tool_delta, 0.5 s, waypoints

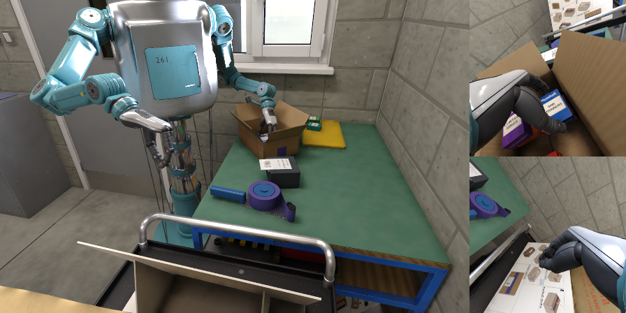R -185 317 542, 13 94 -32, 94 -22 -26, 0, tips 15 41 124, 22 51 125, 5 50 125. L 121 509 1056, -24 97 -11, -41 0 91, 79, tips 16 1 124, 21 -93 126, 4 -94 125. Base. Camera 1409, -1 49 87, 100 3 0

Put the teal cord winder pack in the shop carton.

Rt501503499i500497499m500500499 L435498374506488466501t500500500i500500500m500500500 B500500500
